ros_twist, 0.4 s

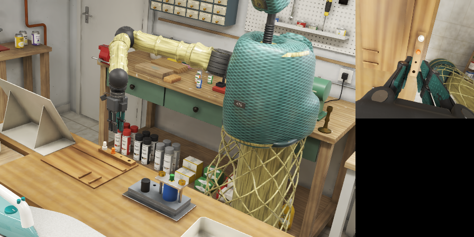R 618 -362 168, 0 0 -100, -100 -1 0, 23. Camera 1878 1053 1042, -70 -59 -39, -67 74 9

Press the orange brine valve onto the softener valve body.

twist: {linear: {x: -0.017, y: -0.044, z: -0.145}, angular: {x: 0.01, y: 0.01, z: 0.30}}
gripper: {position: 0.023}
